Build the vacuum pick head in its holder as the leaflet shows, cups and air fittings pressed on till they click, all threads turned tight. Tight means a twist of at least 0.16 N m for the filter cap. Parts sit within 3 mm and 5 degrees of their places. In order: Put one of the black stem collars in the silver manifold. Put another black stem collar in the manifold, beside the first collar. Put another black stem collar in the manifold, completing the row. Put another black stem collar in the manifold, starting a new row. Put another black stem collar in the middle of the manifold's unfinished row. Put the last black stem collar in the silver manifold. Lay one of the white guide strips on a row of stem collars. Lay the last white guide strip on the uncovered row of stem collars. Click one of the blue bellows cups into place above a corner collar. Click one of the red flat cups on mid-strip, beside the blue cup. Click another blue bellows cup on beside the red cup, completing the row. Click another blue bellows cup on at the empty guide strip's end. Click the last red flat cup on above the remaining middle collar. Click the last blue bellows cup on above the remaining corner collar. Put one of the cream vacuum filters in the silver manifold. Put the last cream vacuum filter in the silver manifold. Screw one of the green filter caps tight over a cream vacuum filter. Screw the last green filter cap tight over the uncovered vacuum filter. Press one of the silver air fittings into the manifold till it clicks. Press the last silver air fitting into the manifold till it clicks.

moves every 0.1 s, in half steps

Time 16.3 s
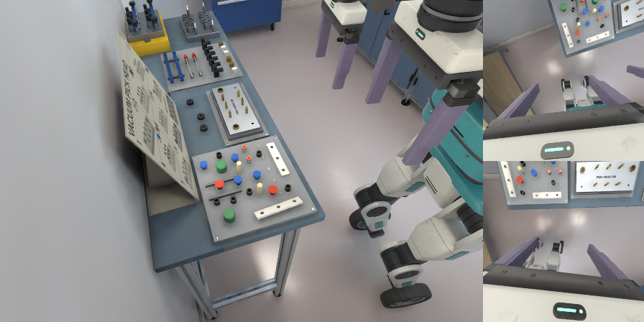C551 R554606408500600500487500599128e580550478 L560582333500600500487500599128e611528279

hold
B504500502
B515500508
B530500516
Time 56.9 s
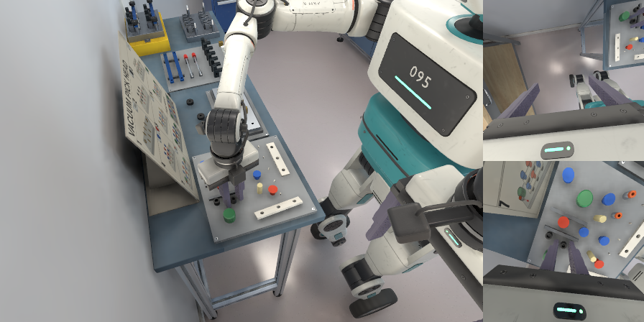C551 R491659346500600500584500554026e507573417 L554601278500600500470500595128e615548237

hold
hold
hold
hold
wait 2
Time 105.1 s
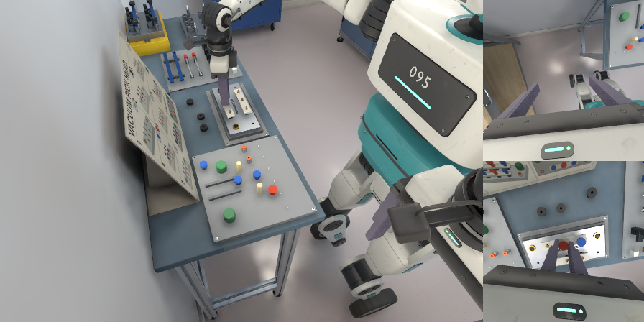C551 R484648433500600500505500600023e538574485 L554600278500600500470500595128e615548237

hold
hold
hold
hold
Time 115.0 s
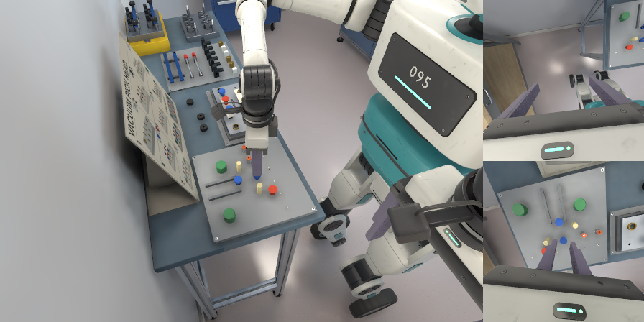C551 R507648364500600500505500600033e509566438 L553601278500600500470500595128e615548237

R500500500
hold
R500502500
R500512500
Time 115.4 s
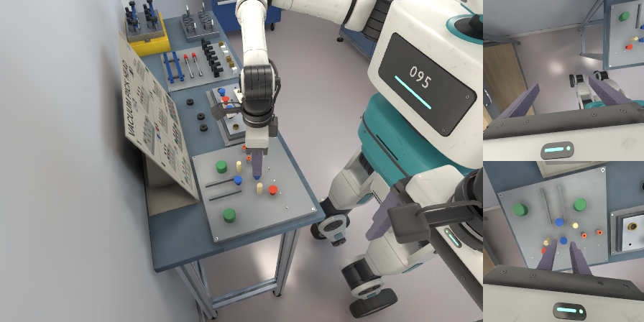C551 R507649364500600500505500600033e509566438 L554601278500600500470500595128e615548237

R500526500
R500534500
R499534502
R500528500
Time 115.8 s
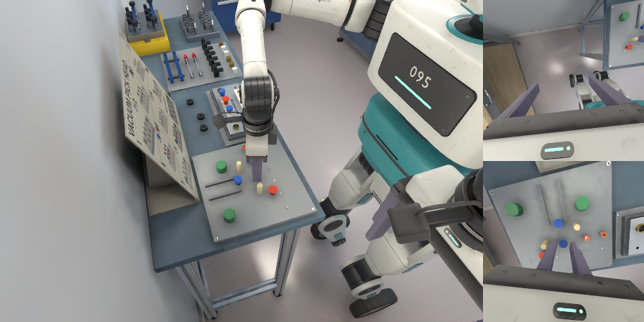C551 R507656364500600500505500600033e509569437 L554601278500600500470500595128e615548237

R500520500
R500510500
hold
hold
R500500500500500500480
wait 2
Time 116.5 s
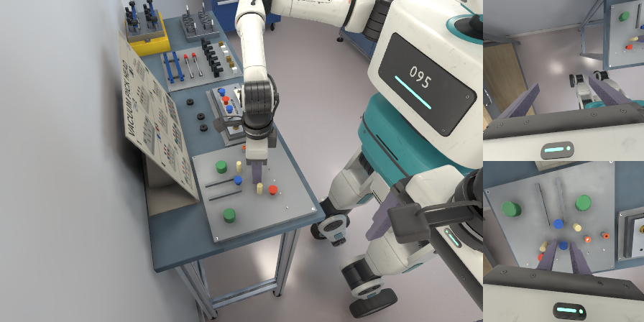C551 R507657364500600500505500600033e508570437 L554601278500600500470500595128e615548237

hold
hold
hold
hold
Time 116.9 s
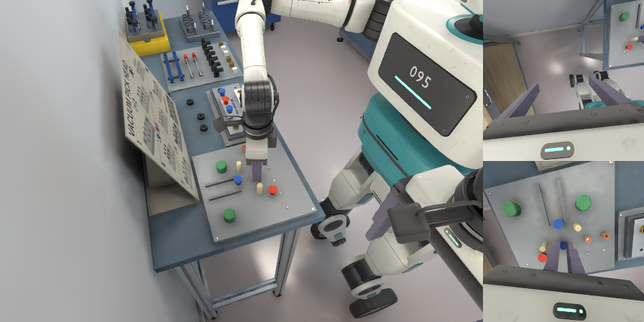C551 R507657364500600500505500600017e508570437 L554601278500600500470500595128e615548237

hold
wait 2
R500476500
R499448502
R499422506e509458513
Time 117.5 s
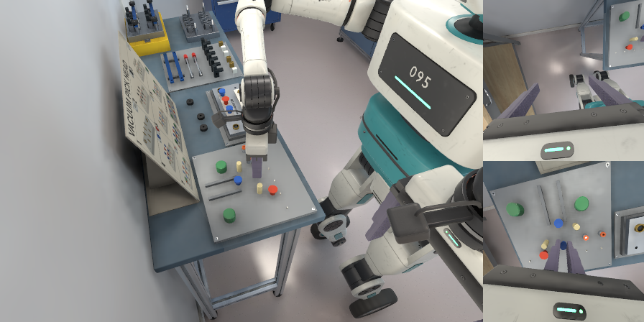C551 R507652365500600500505500600016e509568438 L553601278500600500470500595128e615548237

R499412517e514452522
R492434551
R487468586
R483488604
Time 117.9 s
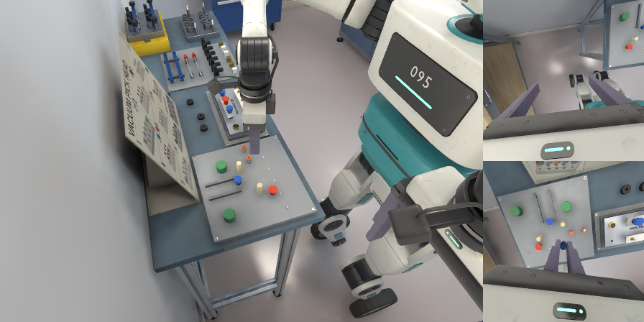C551 R505638375500600500505500600016e514562450 L554601278500600500470500595128e615548237

R481496608
R484502607
R484502607e556516585
R483500609e561516578
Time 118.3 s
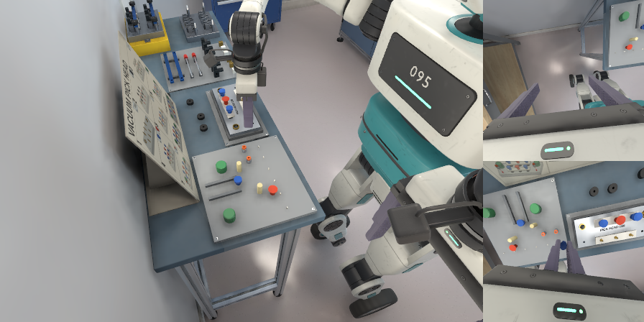C551 R502638399500600499505501600016e525566471 L554601278500600500470500595128e615548237

R482500606e561524570
R484500607e565524565
R481500608
R482500606
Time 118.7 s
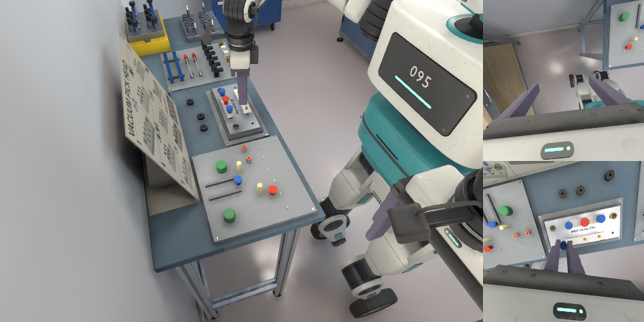C551 R498638423500600499505501600016e540571486 L554601278500600500470500595128e615548237

R482502606
R484508603
R485518590
R490532559
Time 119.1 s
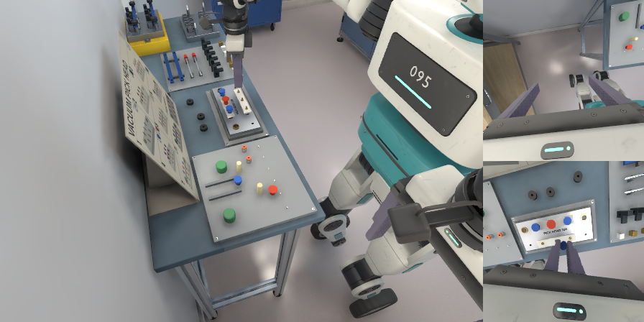C551 R494640445500600499505501600016e552577493 L554601278500600500470500595128e615548237

R495538524
R497526505
hold
hold
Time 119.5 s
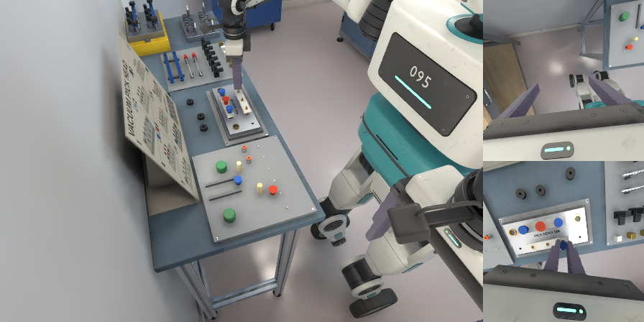C551 R494645448500600500505500600018e553578494 L554601278500600500470500595128e615548237

hold
hold
hold
R501500498
hold
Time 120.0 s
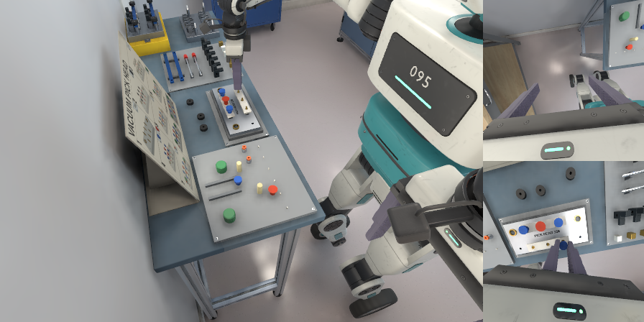C551 R494645448500600500505500600020e553578494 L554601278500600500470500595128e615548237

hold
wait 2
R500504500
R498508499
R500510500
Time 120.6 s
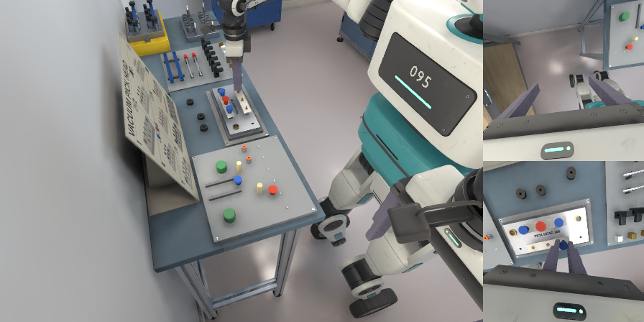C551 R494646448500600500505500600020e553578494 L554601278500600500470500595128e615548237

R500512500
R501512498
R500514500
R500518500
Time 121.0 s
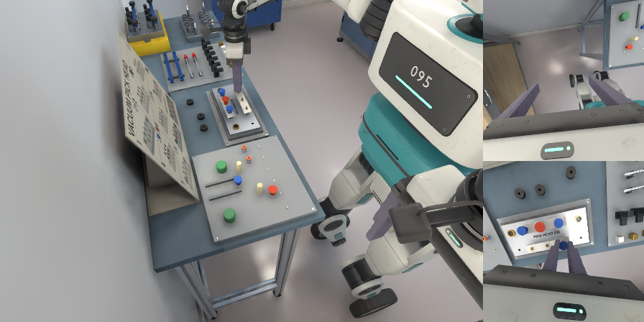C551 R494647448500600500505500600020e553578494 L554601278500600500470500595128e615548237

R500520500
R500516500
R500506500
R501500498
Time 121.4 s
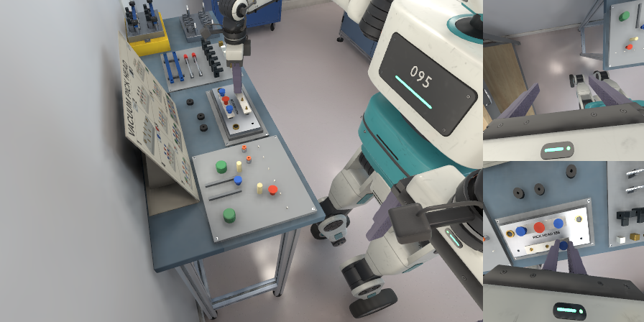C551 R494648448500600500505500600020e553579494 L554601278500600500470500595128e615548237

R501496498
R501494498
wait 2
R501498498
R501500498500500500510
hold
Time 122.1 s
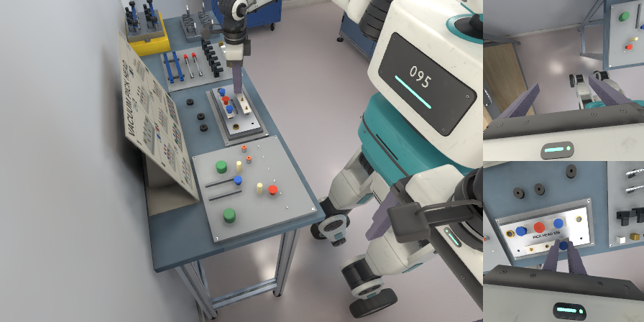C551 R494648448500600500505500600020e553579494 L553600278500600500470500595128e615548237

hold
hold
hold
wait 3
R501502503
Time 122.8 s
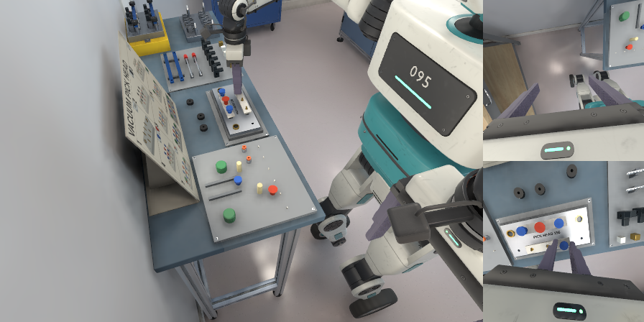C551 R494648448500600500505500600030e553579494 L554601278500600500470500595128e615548237

hold
hold
hold
R501476498500500500505
